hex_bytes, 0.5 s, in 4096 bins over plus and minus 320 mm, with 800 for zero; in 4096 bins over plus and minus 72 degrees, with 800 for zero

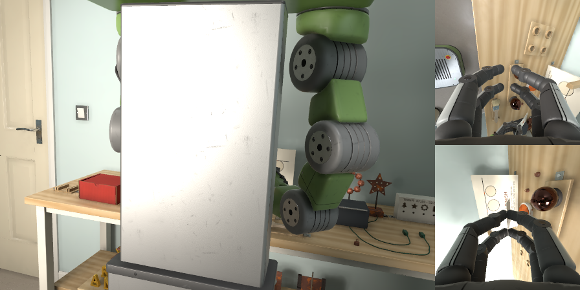R 170 285 1181, 31 38 87, -13 93 -35, 0, tips 19 -6 146, 18 5 145, -18 6 146, -18 -5 146. L -133 232 1185, 8 94 33, 24 -34 91, 11, tips 18 13 147, 18 -13 146, -18 -13 146, -18 13 147. Base. Camera 477, 1 16 99, 100 -5 0

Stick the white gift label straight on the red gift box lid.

7FE800800800800800FFF800800800800808804800800800800800800802800800800800800EA3800800800800800800800800800800800800803B8C80B
